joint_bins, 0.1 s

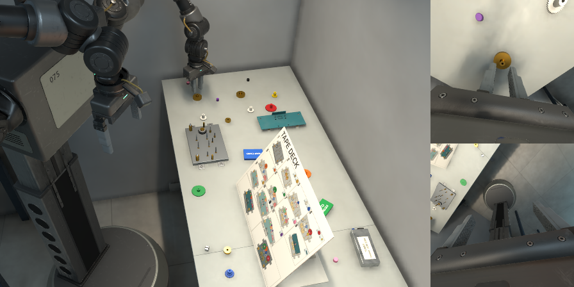R joints 161 16 -126 125 -40 49 -161, 364 -130 554, 0 0 -100, 0 -100 0, 110. L joints 61 93 -122 99 -29 -6 -114, 178 637 56, -1 0 -100, -44 -90 0, 24. Torso joints 930. Base. Camera 825 -687 1231, -27 64 -72, 92 40 1

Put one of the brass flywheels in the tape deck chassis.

128 128 128 128 128 128 128 255 128 128 128 128 128 128 128 56 128 128 128 128
